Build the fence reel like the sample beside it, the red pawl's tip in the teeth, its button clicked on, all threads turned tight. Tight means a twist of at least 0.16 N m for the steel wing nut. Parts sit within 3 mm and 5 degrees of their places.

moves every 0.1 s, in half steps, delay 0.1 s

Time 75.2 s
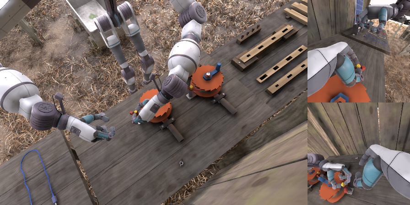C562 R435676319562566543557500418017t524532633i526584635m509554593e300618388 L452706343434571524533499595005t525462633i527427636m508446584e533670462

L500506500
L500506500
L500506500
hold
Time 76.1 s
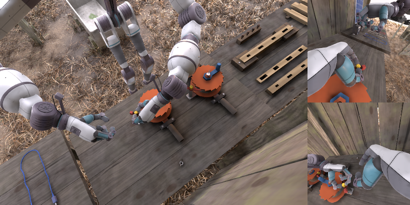C562 R435676319562566543557500418017t524532633i526584635m509554593e300618388 L452708343434571523533499595005t525462633i527427636m508446584e532671462

L500500500
L500488500t501501500i500498500
L500476500t501502500
L499472501t500504500i499496500
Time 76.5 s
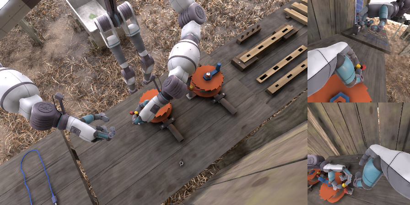C562 R435676319562566543557500418017t524532633i526584635m509554593e300618388 L452707343434571523533500595007t525463633i527426636m508445584e532671462

L499478501i499496500m500500502
L500488500t499500500i499496499m500500505
Lt499498500m500500506
Lm500500506
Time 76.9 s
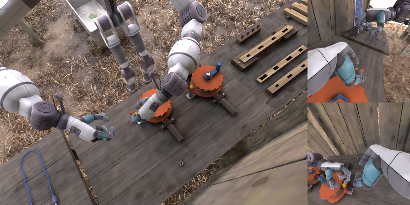C562 R435676319562566543557500418017t524532633i526584635m509554593e300618388 L452703343434571523533500595012t525466633i526421636m508446586e534670462

hold
Lt500498500i500502500m500500503
Lt500495500i501505500
hold
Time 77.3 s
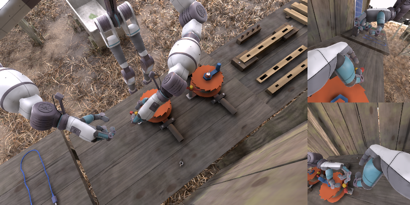C562 R435676319562566543557500418017t524532633i526584635m509554593e300618388 L452703343434571523533500595010t524463633i526421635m508446592e534670462

Li501505500
Lt500498500i501505500
Lt500498500i500505500
Lt500497500i500505500
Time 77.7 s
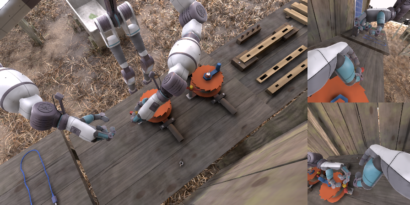C562 R435676319562566543557500418017t524532633i526584635m509554593e300618388 L452703343434571523533500595002t524459633i527428635m508446593e534670462

Lt500496500i500505500
Lt500496500i501505500
Lt500496500
Lt500495500
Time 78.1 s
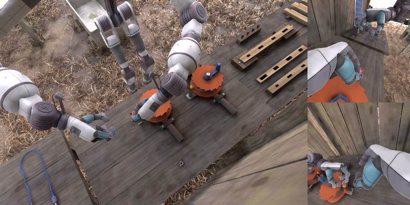C562 R435676319562566543557500418017t524532633i526584635m509554593e300618388 L452703343434571523533500595000t524455634i528434635m509446593e533670462

L500506500t500495500i500501500
L501512499t500495499
L501514499t501494497i501507497m500500499
L499512499499500501500t500498498i500504498m500501496
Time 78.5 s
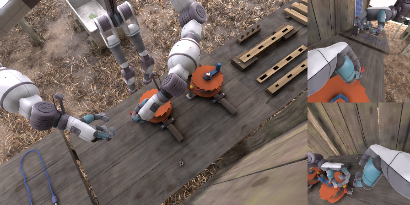C562 R435676319562566543557500418017t524532633i526584635m509554593e300618388 L452704343434571523533500595000t525451634i528434636m509446593e533670462

L500516500i500503499
L500522500t499500499i500501499m500500496
L500526500t499495498i501505497m500500496
L500530500t500485492i503514491
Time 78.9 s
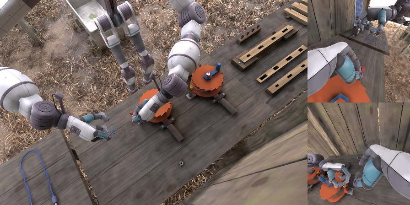C562 R435676319562566543557500418017t524532633i526584635m509554593e300618388 L452705343433571522533501595000t526451632i528435635m509446588e532671462

L500532500t502476486i505522484m500500496
Lt502475486i505523484m500500496
L499530501m500500496
L499528501m500500496
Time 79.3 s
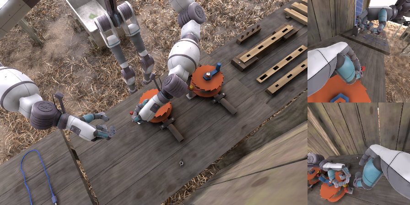C562 R435676319562566543557500418017t524532633i526584635m509554593e300618388 L452706343433571522533501595000t528450631i528436634m509446583e532671462

L497518500m500499497
L497506500e507496499
L497494500m500499498
L499486499m500499498
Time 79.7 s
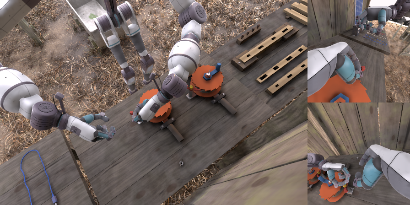C562 R435677319562566543557500418017t524532633i526584635m509554593e300618388 L452705343433571523533500595000t527450632i528436634m509445580e533671462

L500486500t502476485i505523483m500499499
hold
hold
hold
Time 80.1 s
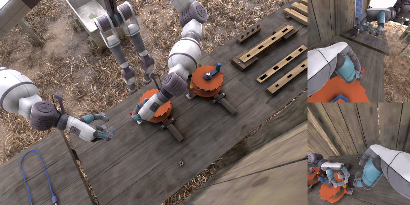C562 R435676319562566543557500418017t524532633i526584635m509554593e300618388 L452703343433571523533501595000t526449632i528436635m509444579e534670462

hold
hold
L499502501t502480487i504520486m500499497
L499504501t501484490i504516489
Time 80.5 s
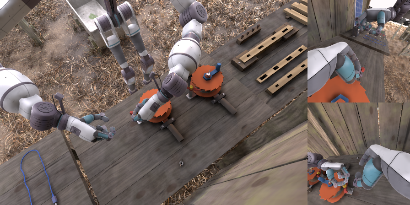C562 R435676319562566543557500418017t524532633i526584635m509554593e300618388 L452703343433571523533501595000t526449632i528436635m509444579e534670462

Lt501489493i503512492m500499497
Lt500493495i502508495m500499497
Lt499498497i501503497m500499497
Lt499502499i501499499m500499497
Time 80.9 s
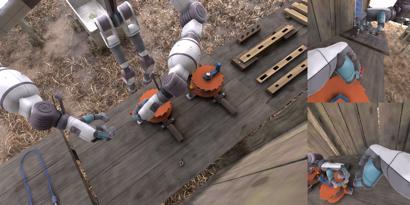C562 R435676319562566543557500418017t524532633i526584635m509554593e300618388 L452704343433571523533501595000t525450632i529436635m509443574e534670462

Lt499503500i500497500m500500499
Lt499509501i499490501m500501506
Lt499515502i498483502m500503516
Lt499515501i497483501m500502517
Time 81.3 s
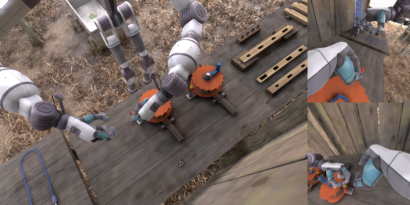C562 R435676319562566543557500418017t524532633i526584635m509554593e300618388 L452704343433571523533501595000t524456632i528429635m509444576e534670462

Lt500509501m500501512
Li499496499m500500506
L500506500i500500499
L500514500t500499500i500501500
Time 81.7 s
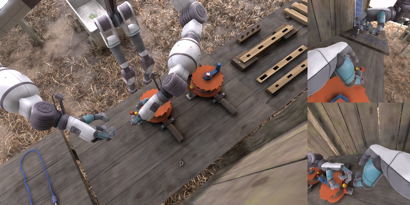C562 R435676319562566543557500418017t524532633i526584635m509554593e300618388 L452704343433571523533501595017t524468633i526415635m509446592e534670462

L500522500503500500500i500501500
L501522501i500501500
L500516503t500499500i500501500
L499508501i500501500
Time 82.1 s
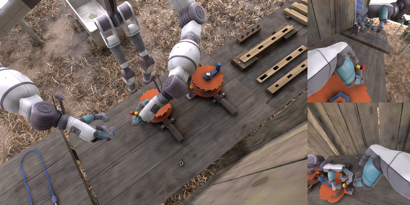C562 R435676319562566543557500418017t524532633i526584635m509554593e300618388 L452708343433571524533499595015t524467633i526417635m509446593e532671462

Lt500499500i500502500
Lt500499500i500501500
hold
Lt500498500i500503500
Lt500496500i500505500
hold
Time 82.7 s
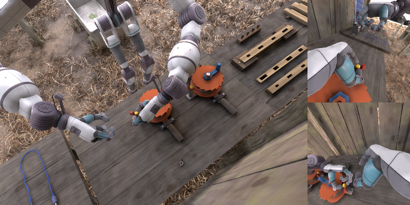C562 R435676319562566543557500418017t524532633i526584635m509554593e300618388 L452708343433571524533499595012t524465633i526420635m509446593e532672463

Lt500497500i500505500
Lt500498500i500505500
Lt500498500
Lt500503500i501505500
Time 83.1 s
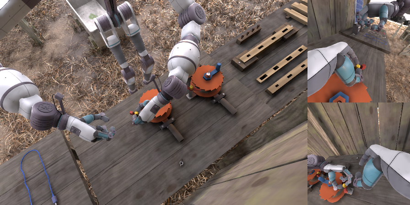C562 R435676319562566543557500418017t524532633i526584635m509554593e300618388 L452708343433571523533499595005t524462633i527426635m509446593e532672463

Lt500500499i500501499
Li500501499m500500497
Lt500497500i500502499m500500496
hold
L500498500499500499500m500500496
L500496500
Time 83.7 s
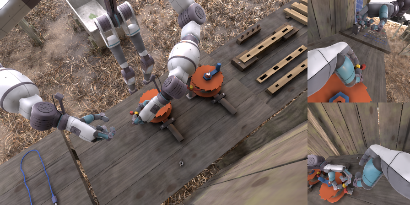C562 R435676319562566543557500418017t524532633i526584635m509554593e300618388 L452708343433571524533499595005t524462633i527427635m509446589e532672463

L500494500m500500497
L500494500
Lt501497499i501504499
hold
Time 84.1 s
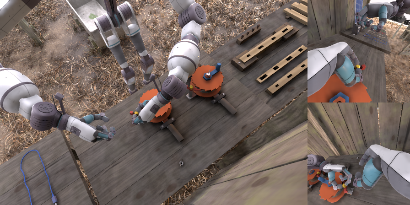C562 R435676319562566543557500418017t524532633i526584635m509554593e300618388 L452708343434571523533500594005t524462634i527427636m509446586e532671463

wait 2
Lt500499499i500501499
Lt499500500i500499500
Lt500501500
Li500499500
Lt501501500i500499500
Lt500502500i500499500
Lt500505500i499495500
Li499493500m500500504
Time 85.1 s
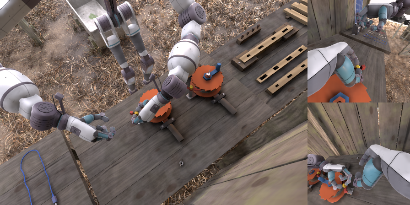C562 R435676319562566543557500418017t524532633i526584635m509554593e300618388 L452707343434571523533500594007t524463634i527426636m509446586e532671462

Lt500502500i499494499m500500505
Lt500499500m500500506
Lt500498500
hold
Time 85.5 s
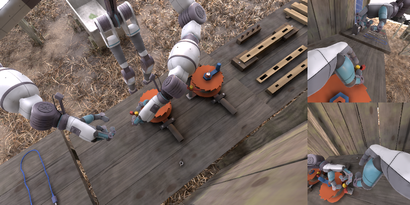C562 R435676319562566543557500418017t524532633i526584635m509554593e300618388 L452707343434571523533500594013t524466634i526419635m509446590e532671462

hold
Li500501500m500500501
hold
L500498500
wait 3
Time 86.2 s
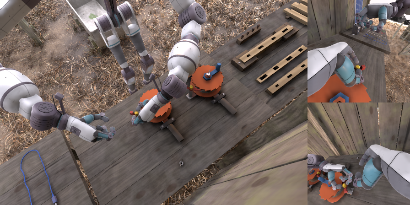C562 R435676319562566543557500418017t524532633i526584635m509554593e300618388 L452707343434571523533500594012t524465634i526420635m509446593e533671462

R514506492494498506500 L510480502
R530514482487496512500t500502499i500498499m500500499 L520462503500498500500
R544520474481494518500t500501500i500499500m500500501 L535454513499488501500
R556528468476490521500m499500500 L549458531500478503500
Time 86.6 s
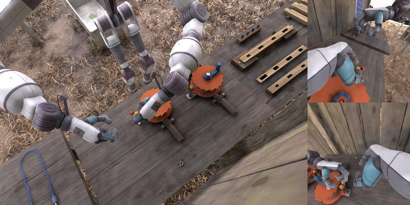C562 R439679316557572540559498419016t524533633i526583634m509554592e303620386 L455702344433571522531500595012t524465634i526420635m509446593e535670463

R567530463470488526500t500503500i500498500m500500498 L564466552500468503500
R573532460466488530500t501505499i501495499m500499496 L574470568500460503500e579506613
R576534458464488532500t500499500i500500501m500500501 L576474579499456504500
R577536456464488532500t500498501i500501501m500500502 L576474579499456504500
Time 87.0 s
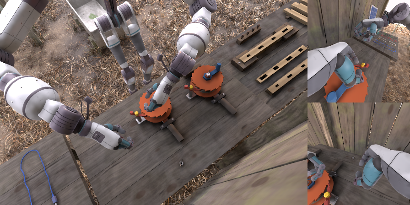C562 R453687307538589526567493426010t525536633i526580634m508554590e317628377 L469694355429571503505500600012t524465634i526420635m509446593e549671482

R577540456463488530500e591526456 L576476579499456504500
R576540455461488532500t500499500 L576476576499456504500
R577540456463488533500 L576476576501456504500
R579542458464488532500 L575476578501454504500
